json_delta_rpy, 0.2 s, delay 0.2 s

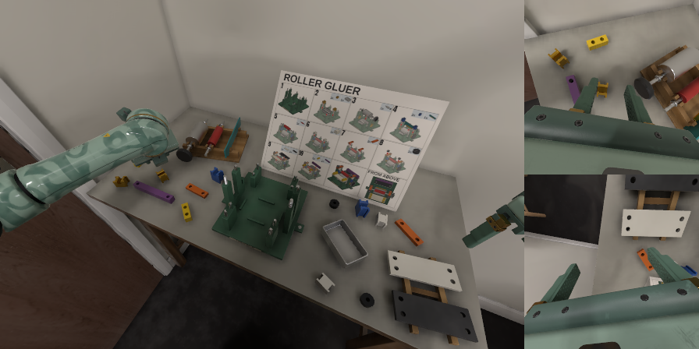R 350 -470 129, 0 0 -100, 0 100 0, 110. L 620 301 101, 50 36 -79, 58 -81 1, 44. Base. Head 0 49. Camera 167 0 536, 66 0 -75, 0 -100 0

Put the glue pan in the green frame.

{"right": {"position": {"x": 9.3, "y": 37.6, "z": -0.8}, "rotation": {"roll": 0.0, "pitch": 0.0, "yaw": 2.4}}, "left": {"position": {"x": -5.1, "y": 6.1, "z": -26.9}, "rotation": {"roll": 0.0, "pitch": 0.0, "yaw": 2.0}}}
